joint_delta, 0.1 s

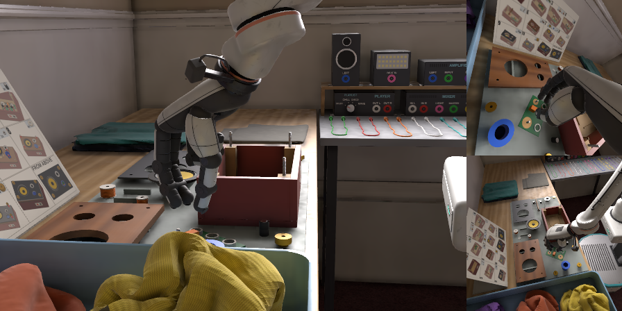R joints -36 17 117 -67 48 91, 564 235 92, 0 0 -100, 89 -45 0, 23, tips 22 44 176, 34 88 178, 9 89 178, -14 57 94, -30 56 84. Torso joints 450. Base. Camera 257 999 347, 29 -93 -23, -96 -29 -2

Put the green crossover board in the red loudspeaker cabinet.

R500524505479481541499t500500500i500500501m500500500r500500500l500500500 B500500500
